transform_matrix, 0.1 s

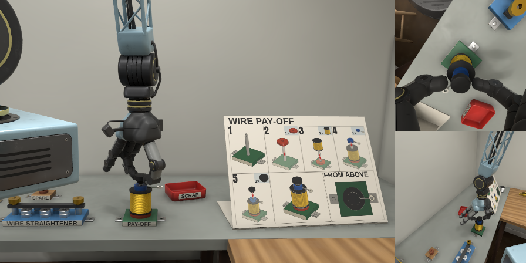R 496 165 107, 1 -2 -100, 9 100 -2, 40, tips 0 -33 157, 30 125 157, 0 30 160, -30 124 157. Base. Camera -61 -549 389, 72 67 -17, 69 -73 3
matrix: -0.996 0.094 0.011 0.496 0.094 0.995 -0.018 0.165 -0.013 -0.017 -1.000 0.107; gripper: 0.040; thumb: 0.000 -0.033 0.157; index: 0.030 0.125 0.157; middle: 0.000 0.030 0.160; ring: -0.030 0.124 0.157
base: 0.000 0.000 0.000

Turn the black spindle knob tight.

matrix: -0.930 -0.368 0.010 0.496 -0.368 0.930 -0.015 0.165 -0.004 -0.017 -1.000 0.107; thumb: 0.000 -0.034 0.158
